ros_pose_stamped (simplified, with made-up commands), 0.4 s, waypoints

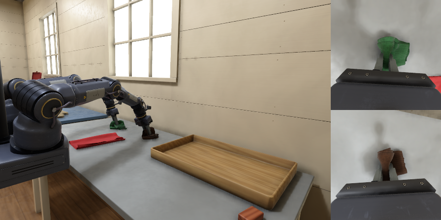R 729 35 835, 39 -5 -92, 19 -97 14, 16. L 702 383 836, 22 -17 -96, -11 -98 15, 14. Base. Camera -101 -921 1208, 71 68 -17, 70 -72 3
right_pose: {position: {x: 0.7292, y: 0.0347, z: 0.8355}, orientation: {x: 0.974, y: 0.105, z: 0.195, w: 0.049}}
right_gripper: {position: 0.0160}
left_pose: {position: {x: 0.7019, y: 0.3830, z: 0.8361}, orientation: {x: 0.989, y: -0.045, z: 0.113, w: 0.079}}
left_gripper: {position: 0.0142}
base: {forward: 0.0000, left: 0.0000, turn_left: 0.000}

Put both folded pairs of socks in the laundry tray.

right_pose: {position: {x: 0.7314, y: 0.0018, z: 0.9144}, orientation: {x: 0.956, y: 0.251, z: 0.149, w: -0.034}}
right_gripper: {position: 0.0078}
left_pose: {position: {x: 0.7034, y: 0.3386, z: 0.9147}, orientation: {x: 0.990, y: 0.131, z: 0.050, w: 0.001}}
left_gripper: {position: 0.0076}
